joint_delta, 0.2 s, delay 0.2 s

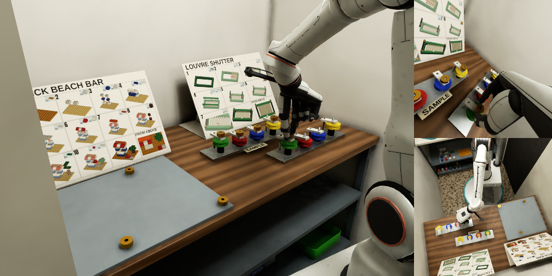R joints 11 8 113 -60 53 73, 582 -206 918, 0 -1 -100, 37 -93 1, 17, tips 19 39 176, 26 90 178, 10 63 99, -14 59 88, -31 58 80. Torso joints 427. Base. Camera -155 471 1330, 81 -41 -41, -45 -89 -1

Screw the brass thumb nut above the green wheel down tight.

R500500500500500500483t487514499i513487498m500500499r500500499l500500500 B500500500
